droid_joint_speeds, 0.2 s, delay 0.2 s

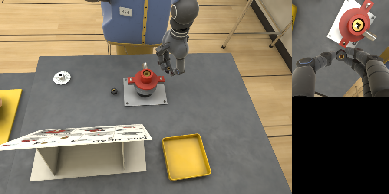R joints 144 7 -112 111 -54 44 -13, 559 148 170, 0 1 -100, -85 -53 -1, 19, tips 0 -21 176, 15 21 178, -15 21 178. Torso joints 454. Base. Camera 1050 8 763, -51 6 -86, 0 100 7

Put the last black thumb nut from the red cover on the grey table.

[-0.25, -0.13, -0.06, 0.08, 0.10, -0.33, 0.15, 0.97, 0.000, 0.000, 0.000, 0.000, 0.000, 0.000, 0.000, 0.000, 0.000, 0.002, 0.000, 0.000, 0.00]
